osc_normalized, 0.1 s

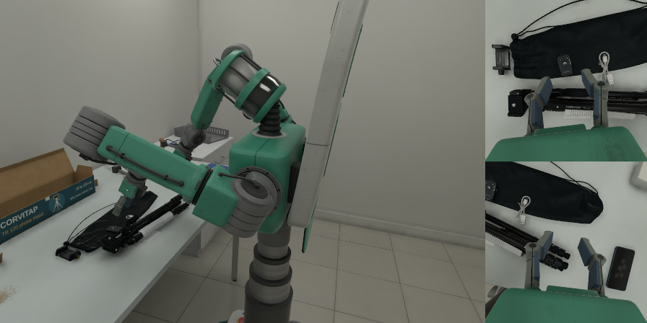R 506 -206 139, 51 12 -85, 17 -99 -4, 45. L 540 46 100, 47 0 -88, 10 -99 5, 51. Base. Camera -154 902 638, 28 -91 -32, -95 -31 5

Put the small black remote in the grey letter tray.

[0.037, 0.081, -0.027, -0.020, 0.098, -0.057, 0.28, 0.002, -0.004, -0.022, 0.008, 0.060, 0.010, 0.11, 0.000, 0.000, 0.000]
